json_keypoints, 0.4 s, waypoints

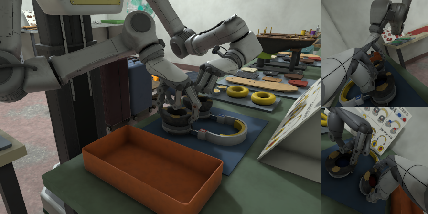R 536 -104 49, 0 0 -100, 100 2 0, 82, tips 11 4 134, 26 101 136, 7 102 135, -10 43 69. L 541 -12 65, -26 -44 -86, -5 90 -44, 0, tips 23 -48 87, 19 -53 135, 7 -47 81, -11 -44 71. Base. Camera 860 -575 310, -57 72 -39, 78 62 0
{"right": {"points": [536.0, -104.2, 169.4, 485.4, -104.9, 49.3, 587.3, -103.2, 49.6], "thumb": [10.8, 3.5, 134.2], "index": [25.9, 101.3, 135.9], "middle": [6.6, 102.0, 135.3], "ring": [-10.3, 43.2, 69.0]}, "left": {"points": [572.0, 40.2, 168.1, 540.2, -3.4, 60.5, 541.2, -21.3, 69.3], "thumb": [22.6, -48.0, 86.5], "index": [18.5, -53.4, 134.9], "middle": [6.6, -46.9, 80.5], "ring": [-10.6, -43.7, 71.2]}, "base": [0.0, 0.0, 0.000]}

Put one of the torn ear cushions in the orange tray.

{"right": {"points": [537.4, -104.1, 185.3, 493.8, -104.1, 65.4, 580.7, -104.1, 65.3], "thumb": [11.7, 26.9, 133.4], "index": [24.8, 89.8, 136.7], "middle": [6.8, 90.1, 135.2], "ring": [-10.3, 43.2, 64.1]}, "left": {"points": [571.2, 38.8, 157.9, 539.1, -3.9, 50.0, 540.3, -21.9, 58.7], "thumb": [22.9, -47.9, 86.5], "index": [18.6, -51.4, 134.6], "middle": [6.5, -46.3, 80.9], "ring": [-10.5, -43.7, 71.2]}, "base": [0.4, -0.6, 0.001]}
